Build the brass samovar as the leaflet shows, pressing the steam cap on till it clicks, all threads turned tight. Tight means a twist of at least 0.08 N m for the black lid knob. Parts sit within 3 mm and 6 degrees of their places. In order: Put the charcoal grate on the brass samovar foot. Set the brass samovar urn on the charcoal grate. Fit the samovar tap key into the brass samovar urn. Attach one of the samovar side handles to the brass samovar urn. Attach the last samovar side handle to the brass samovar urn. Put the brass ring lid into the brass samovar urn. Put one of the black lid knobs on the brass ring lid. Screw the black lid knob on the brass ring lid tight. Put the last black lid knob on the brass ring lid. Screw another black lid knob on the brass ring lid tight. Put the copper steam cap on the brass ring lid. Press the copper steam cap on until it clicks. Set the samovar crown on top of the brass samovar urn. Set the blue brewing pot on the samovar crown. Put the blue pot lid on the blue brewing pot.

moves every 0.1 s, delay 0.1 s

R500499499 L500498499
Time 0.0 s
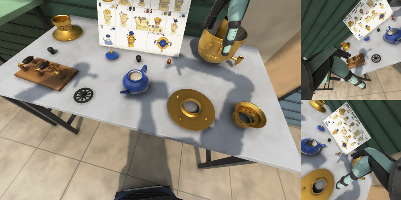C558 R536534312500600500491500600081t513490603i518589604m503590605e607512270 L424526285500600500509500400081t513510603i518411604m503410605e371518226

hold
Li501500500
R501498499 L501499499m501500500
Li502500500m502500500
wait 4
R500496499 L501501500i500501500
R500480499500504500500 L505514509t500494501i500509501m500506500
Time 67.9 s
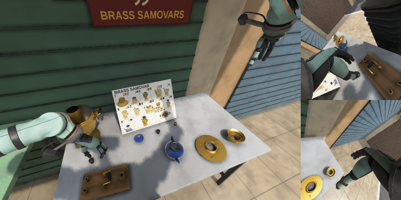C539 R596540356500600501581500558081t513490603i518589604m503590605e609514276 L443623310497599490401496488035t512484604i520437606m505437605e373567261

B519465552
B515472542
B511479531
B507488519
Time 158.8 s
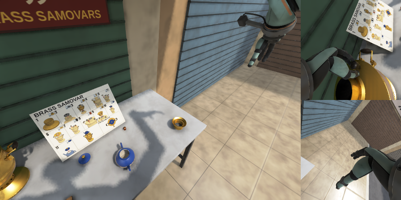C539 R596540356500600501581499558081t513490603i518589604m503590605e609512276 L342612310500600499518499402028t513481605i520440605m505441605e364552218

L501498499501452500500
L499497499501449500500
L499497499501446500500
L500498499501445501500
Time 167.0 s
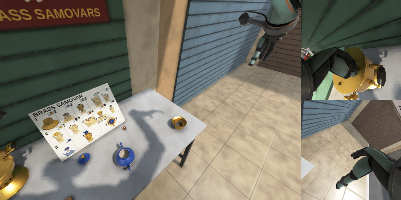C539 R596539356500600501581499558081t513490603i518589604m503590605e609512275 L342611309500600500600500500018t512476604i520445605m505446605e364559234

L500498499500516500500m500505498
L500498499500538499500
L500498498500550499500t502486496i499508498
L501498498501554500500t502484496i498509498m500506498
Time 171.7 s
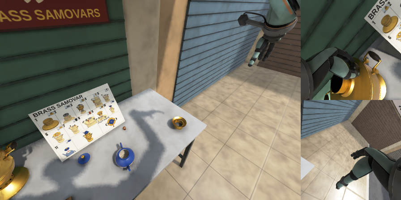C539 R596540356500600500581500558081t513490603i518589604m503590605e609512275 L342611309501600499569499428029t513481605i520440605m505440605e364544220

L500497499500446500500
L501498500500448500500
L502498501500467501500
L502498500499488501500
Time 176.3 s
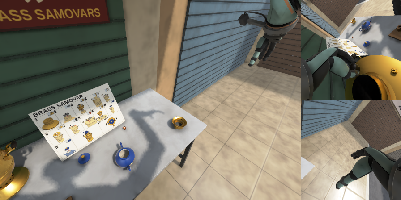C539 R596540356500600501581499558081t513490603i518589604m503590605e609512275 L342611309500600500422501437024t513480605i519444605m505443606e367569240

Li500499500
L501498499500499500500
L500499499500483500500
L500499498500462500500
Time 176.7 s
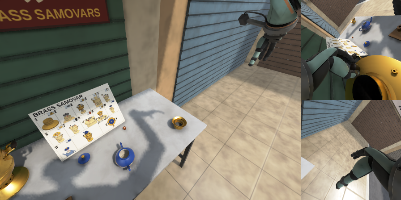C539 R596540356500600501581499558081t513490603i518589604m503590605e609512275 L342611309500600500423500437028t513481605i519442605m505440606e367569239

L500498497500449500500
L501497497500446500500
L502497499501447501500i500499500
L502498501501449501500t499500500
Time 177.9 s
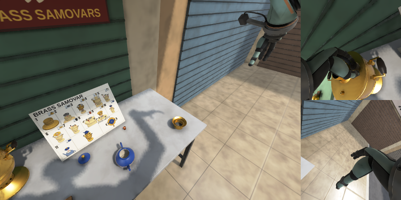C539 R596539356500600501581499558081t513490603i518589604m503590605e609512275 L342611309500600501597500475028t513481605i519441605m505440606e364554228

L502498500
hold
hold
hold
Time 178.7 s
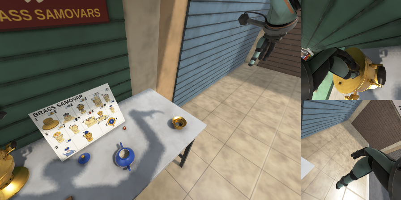C539 R596540356500600501581499558081t513490603i518589604m503590605e609512275 L342611309499600499600501500028t513481605i519441605m505440606e364559234

hold
Lt500496500i501503500m501504500
Lt500494500i501504500m501506500
Li500504500
Lt500495500i500499500m500506500
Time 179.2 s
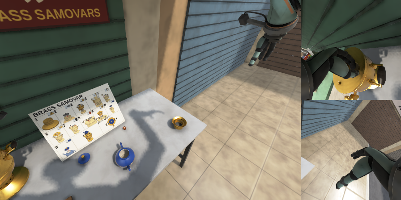C539 R596540356500600501581499558081t513490603i518589604m503590605e609512275 L342611309499600500600501500023t513478605i520442605m506443606e364559234

L501499499t500497499i499501500m499503499
Lt501491497i499505499m499505497
Lt501486495i499507498m499507496
Lt501489497i500505499m500506498
Li500505499m500506498
Lt501489497
L501498499501505499500i499506499m500507498
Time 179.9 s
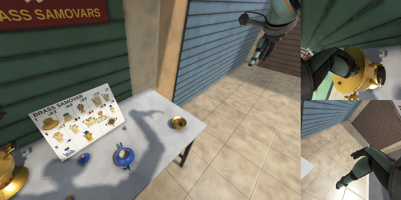C539 R596540356500600501581499558081t513490603i518589604m503590605e609512275 L342611309499600500600501500018t513475604i520444605m505445605e364559234

L500498499500524499500t501488497
L500499498500544500500
L501499498500553500500t500486496i499506498
L501499498500554500500t500485495i499507498m500507497
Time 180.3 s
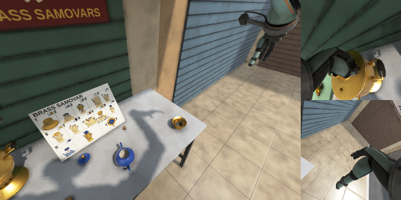C539 R596540356500600501581500558081t513490603i518589604m503590605e609512275 L342611309500600500594500466018t513476604i520444605m505445605e363553226

L501499499500550499500t500484495m500508497
L500499500501547499500e501493492
L499498500501546500500e498521489
L498498499501545501500e496548493
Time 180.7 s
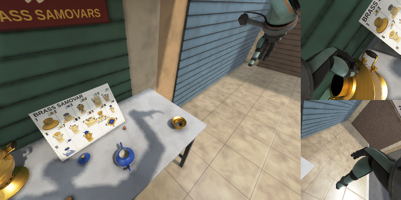C539 R596540356500600501581499558081t513490603i518589604m503590605e609512276 L342611309501600499544499410018t512475604i520445605m505445605e364543220

L499498498500548500500
L501498499500552500500
L502498500501554500500
L502498500500555500500
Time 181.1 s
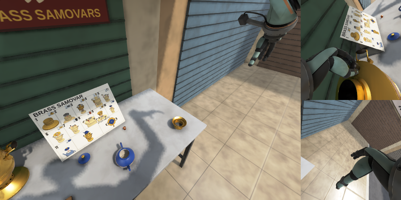C539 R596540356500600501581499558081t513490603i518589604m503590605e609512276 L342611309500600499473499404018t513475604i520445605m506445605e364564222

L503498500500545500500
L503498500500523501500
hold
hold
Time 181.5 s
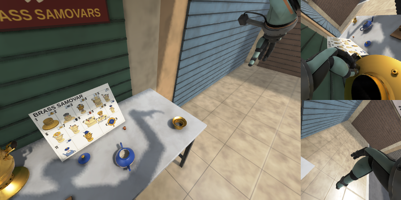C539 R596540356500600500581499558081t513490603i518589604m503590605e609512275 L342611309501600501423501437018t513476604i520445605m506446605e367569239

hold
L501498499499500500500
Lt501487496i499506498m500506497
Lt500495499i500502499m500502499
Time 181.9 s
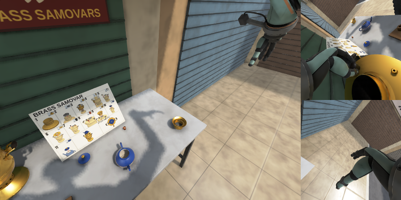C539 R596540356500600501581499558081t513490603i518589604m503590605e609512275 L342611309500600500422501437018t513476604i520445605m506445605e367569240

Lt500501500i500499500m500499500
Lt500501500i500499500m500499500
Lt500501500i500498500m500498500
Lt500502500i500498500m500498500
Lt500503500i500497500m500496500
Li500498500m500497500
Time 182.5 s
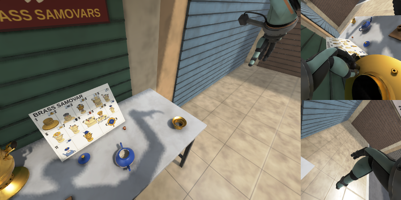C539 R596540356500600501581499558081t513490603i518589604m503590605e609512275 L342611309500600500422500437024t513479605i520442605m506442605e367569240

Lt500502500
hold
L501498499500498500500
L500498499500479500500
L500498498500458500500
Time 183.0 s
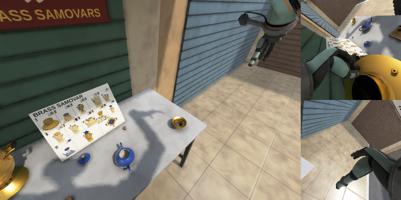C539 R596540356500600501581499558081t513490603i518589604m503590605e609512275 L342611309500600500423500437028t513481605i520440605m506440605e367569240

L500498497500448501500
L501497498500446501500
L502497499501448500500
L503498500502450500500
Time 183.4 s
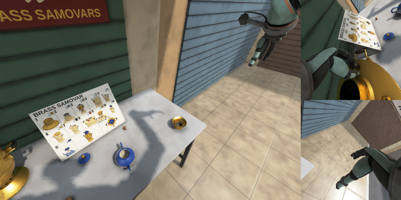C539 R596539356500600501581499558081t513490603i518589604m503590605e609512275 L342611309499600498484498401028t513481605i520440605m506440605e364560220

L503499501501453500500
L503499500501455499500
L501498499501453500500
L499497499501450501500
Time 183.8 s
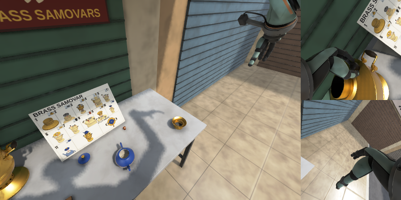C539 R596540356500600500581500558081t513490603i518589604m503590605e609512275 L342612309501600499554499416028t513481605i520440605m506440605e364543220

L499497499501447501500
L500498499500446500500
L501498500500454500500
L502498501499475501500
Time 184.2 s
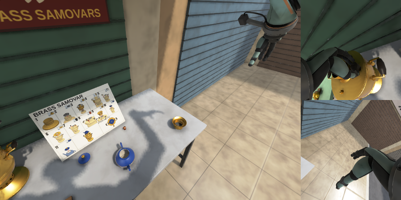C539 R596540356500600501581499558081t513490603i518589604m503590605e609512276 L342611309501600500598499478028t512481605i520440605m506440605e364555229

hold
hold
hold
hold
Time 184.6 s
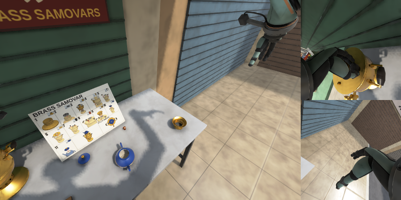C539 R596540356500600501581499558081t513490603i518589604m503590605e609512275 L342611309500600500600500500029t512481605i520440605m506440605e364559234

Lt500498500i500501500m500502500
Lt500494500i500504500m500506500
Li500504500
Lt500499500i500504500m500506500
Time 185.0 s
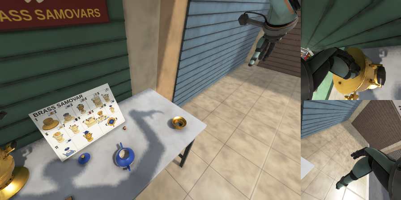C539 R596540356500600501581499558081t513490603i518589604m503590605e609512275 L342611309500600499600500500025t512479605i520441605m506442606e364559234

Lt500501500i500505500m500501500
hold
Lt500499500i500501500m500502499
Lt501492498i499501499m499505498
Lt501488497i499503499m499506498
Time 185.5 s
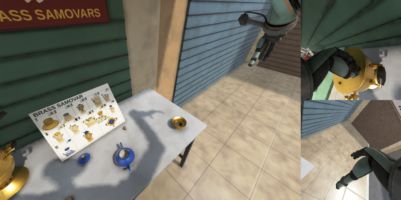C539 R596540356500600501581499558081t513490603i518589604m503590605e609512275 L342611309500600500600500500020t513478605i520446605m505446605e364559234

Lt501488497i499504499
Lt501488497i499505499m500506498
Lt501488497m500507498
L501498499501501500500
L501498498501518500500t501487496i499506498
L500499498500540500500m500507497
L500498498500551500500t500486496
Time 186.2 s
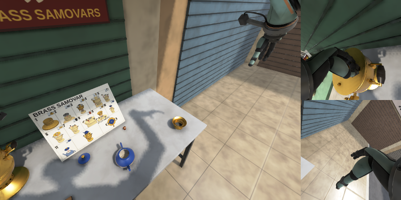C539 R596540356500600501581499558081t513490603i518589604m503590605e609512275 L342611309500600500599500489018t513477604i520446605m505447606e364557231

L501498498500554500500t500484496i499507498m500508497
L501499499500552499500t500483495
L501499499500548499500
L500498500501546500500e498515491
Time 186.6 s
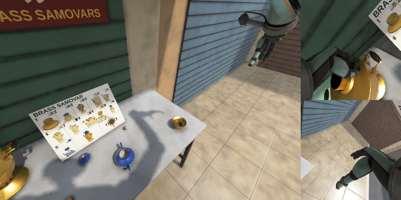C539 R596540356500600501581499558081t513490603i518589604m503590605e609512276 L342611309500600499570499428018t513477604i520446605m506447605e364544221

L498498500501547501500e495550490
L498498498501549500500
L500498498500551500500
L501498499500554500500
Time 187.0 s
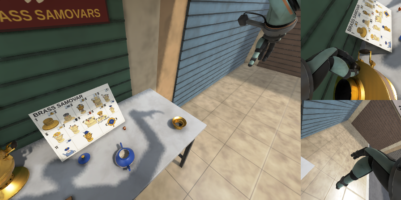C539 R596540356500600501581499558081t513490603i518589604m503590605e609512275 L342611309500600499496499400018t513477604i520446605m506447605e363559218

L502498500500555500500
L502498500500548500500
L502498500500527501500
L501497499500509501500
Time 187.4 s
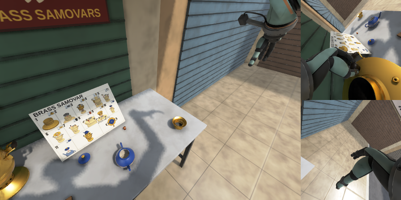C539 R596540356500600501581499558081t513490603i518589604m503590605e609512275 L342611309501600501427501431018t513477604i520446605m506447606e366569237

hold
hold
hold
hold
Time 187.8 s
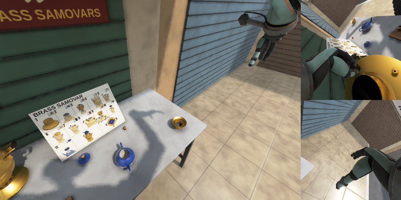C539 R596540356500600501581499558081t513490603i518589604m503590605e609512275 L342611309501600501422501437018t513477604i520446605m506447606e367569240

L500497498
hold
L501497498
Lt499484495m499509496
hold
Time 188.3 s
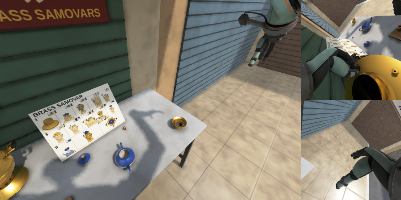C539 R596540356500600501581499558081t513490603i518589604m503590605e609512275 L342611309501600501422501437018t513477604i520446605m506447606e367569240

Lt500486496i499507498m499508497
Lt500494499i500503500m500504499
Lt501500500i500499500m501500500
Lt500501500m501499500
Lt500501500i500498500m500498500
Lt500502500i500498500m500498500
Lt500504500i500496500m500496500
Li500497500
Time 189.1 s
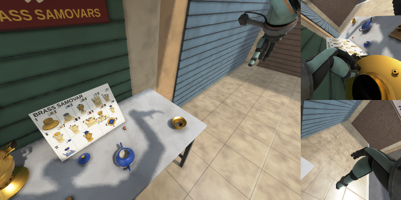C539 R596540356500600501581499558081t513490603i518589604m503590605e609512275 L342611309501600500422501437023t513480605i520443605m506444606e367569240

Lt500501500m500496500
Lt500501500
L501498499500499500500
L500498499500483500500
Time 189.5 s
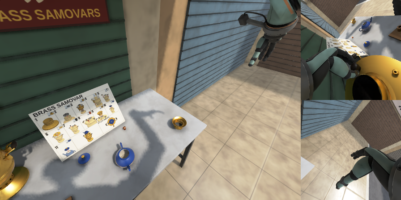C539 R596540356500600501581499558081t513490603i518589604m503590605e609512275 L342611309501600500422501437028t513481605i520441605m506439606e367569240

L500499498499462500500
L500498497500450501500
L501497497501446501500m500501499
L502497499501447500500
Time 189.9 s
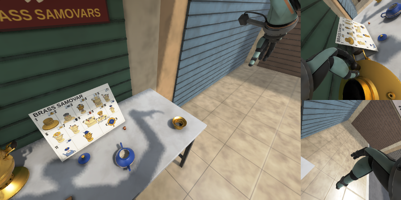C539 R596540356500600501581499558081t513490603i518589604m503590605e609512275 L342611309499600499470498405029t513481605i520441605m506439606e364565225

L502498501501450500500
L503499501501452500500
L503499500501454499500
L502498499501454500500
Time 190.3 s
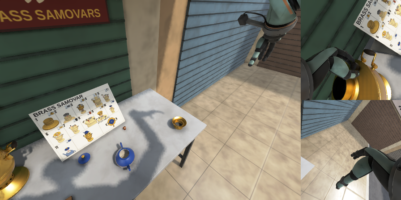C539 R596540356500600501581499558081t513490603i518589604m503590605e609512276 L342611309500600498544499410029t513482605i520441606m506440605e364545219

L500497499501451501500
L499497499501447501500
L500498499501446500500
L501498500500451500500
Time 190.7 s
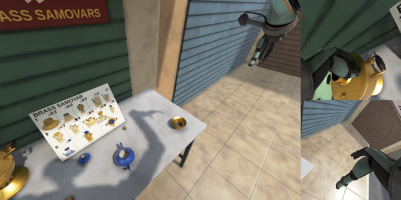C539 R596540356500600501581499558081t513490603i518589604m503590605e609512276 L342611309501600500594500465029t513482605i520441606m506440605e363551225

L502498501499471501500
L502498500
hold
hold
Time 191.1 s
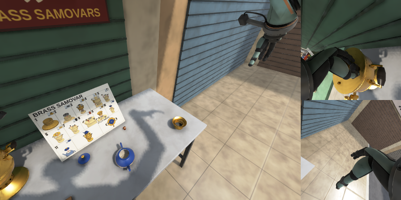C539 R596540356500600500581499558081t513490603i518589604m503590605e609512275 L342611309500600500600500500029t513482605i520441606m506440605e364559233

hold
hold
L501500500
hold
